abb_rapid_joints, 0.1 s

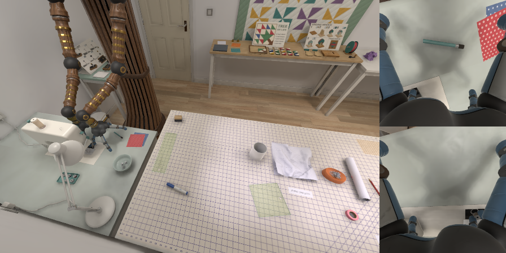R joints -7 24 -21 52 6 -83 -12, 616 -74 822, -12 -10 -99, 80 58 -15, 195, tips 0 -137 159, 137 0 162, 0 138 162, -138 0 162. L joints -7 23 -13 53 -4 -86 -39, 629 149 834, -13 21 -97, -52 82 25, 195, tips 0 137 158, 137 0 162, 0 -138 162, -137 0 162. Torso joints 672. Base. Camera 1199 975 1811, -63 -17 -76, -23 97 -4
T_ROB_R: MoveAbsJ [-7.1,23.6,-21.1,51.9,6.2,-82.7,-11.6], vmax, fine, tool0;
T_ROB_R: g_MoveTo 195.4;
T_ROB_R: Set_thumb [0.0,-136.9,158.9];
T_ROB_R: Set_index [137.1,0.0,162.1];
T_ROB_R: Set_middle [0.1,137.6,161.8];
T_ROB_R: Set_ring [-137.6,0.0,161.9];
T_ROB_L: MoveAbsJ [-7.3,23.2,-12.6,52.7,-4.0,-86.3,-38.5], vmax, fine, tool0;
T_ROB_L: g_MoveTo 195.4;
T_ROB_L: Set_thumb [0.0,137.0,158.5];
T_ROB_L: Set_index [137.4,0.0,161.9];
T_ROB_L: Set_middle [-0.4,-137.7,161.8];
T_ROB_L: Set_ring [-137.4,0.0,161.9];
Set_torso [671.7];
Set_base [0.0,0.0,0.0];

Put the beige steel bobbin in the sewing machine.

T_ROB_R: MoveAbsJ [-7.4,24.1,-21.3,50.3,6.5,-81.5,-12.7], vmax, fine, tool0;
T_ROB_R: Set_thumb [0.0,-136.8,158.9];
T_ROB_R: Set_index [138.0,0.0,161.4];
T_ROB_R: Set_middle [5.1,139.6,160.8];
T_ROB_R: Set_ring [-138.0,0.0,161.4];
T_ROB_L: MoveAbsJ [-7.5,23.4,-12.5,51.8,-3.8,-85.3,-38.2], vmax, fine, tool0;
T_ROB_L: Set_thumb [0.0,137.7,158.3];
T_ROB_L: Set_index [138.0,0.0,161.1];
T_ROB_L: Set_middle [-0.4,-147.7,153.8];
T_ROB_L: Set_ring [-138.0,0.0,161.1];
